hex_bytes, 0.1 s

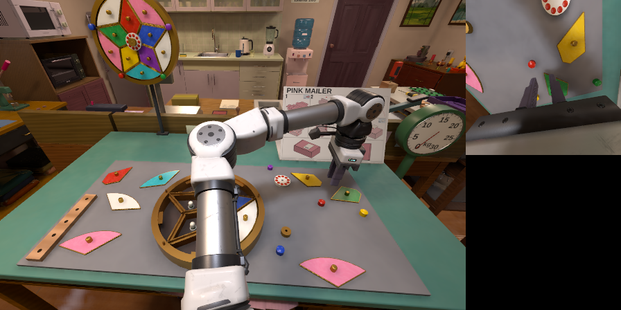R 301 385 430, -1 100 -1, 17 1 99, 24. Base. Head 4 35. Camera 1342, 0 57 82, 100 0 0

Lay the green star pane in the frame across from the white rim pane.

72184C85F7F87FA80DC85800800800800800
